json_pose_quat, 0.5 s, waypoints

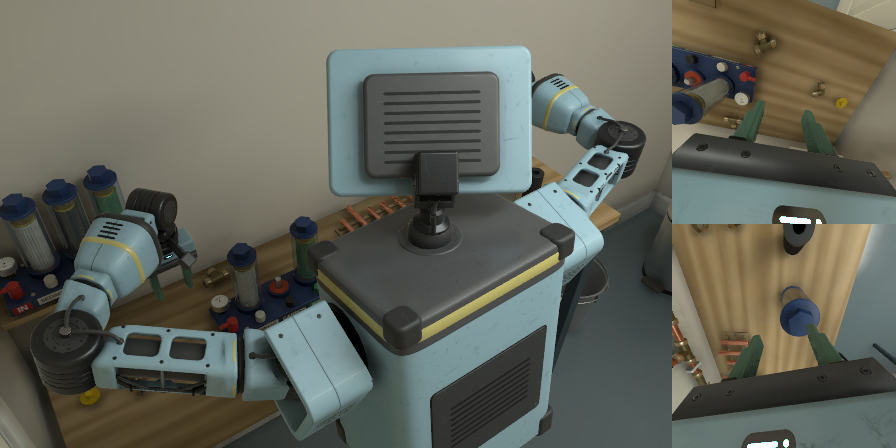R 398 -585 225, -1 1 -100, -97 -25 0, 62. L 402 327 265, 0 1 -100, -1 100 1, 52. Base. Camera -500 500 1190, 63 -40 -67, -55 -84 -2
{"right": {"position": [0.398, -0.585, 0.225], "rotation": [0.003, -0.790, 0.613, 0.007], "gripper": 0.062}, "left": {"position": [0.402, 0.327, 0.265], "rotation": [0.000, -0.006, 1.000, 0.003], "gripper": 0.052}, "base": [0.000, 0.000, 0.000]}

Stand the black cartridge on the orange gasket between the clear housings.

{"right": {"position": [0.381, -0.720, 0.193], "rotation": [0.002, -0.790, 0.613, 0.003]}}
